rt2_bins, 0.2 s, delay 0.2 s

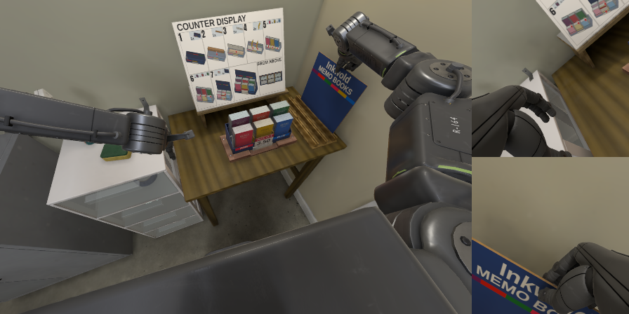R 640 -586 231, 26 -4 -96, 7 -100 6, 0, tips 13 33 104, 20 42 106, 6 42 105, -8 33 52, -17 32 46. L 461 97 179, 0 0 -100, -98 -17 0, 48, tips 13 -9 105, 20 -69 106, 6 -69 106, -8 -34 55, -18 -33 50. Base. Head -15 57. Camera 123 -20 592, 52 -14 -84, -26 -97 0

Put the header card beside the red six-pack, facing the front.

0 114 138 161 127 127 156 255 128 128 128 128 128 128 128 128 128 128 128 128 128 128 128 128 128 128 128 128 128 103 128 128 128 128 128 128 128 128 128 128 128 128 128 128 128 128 128 128 128 128
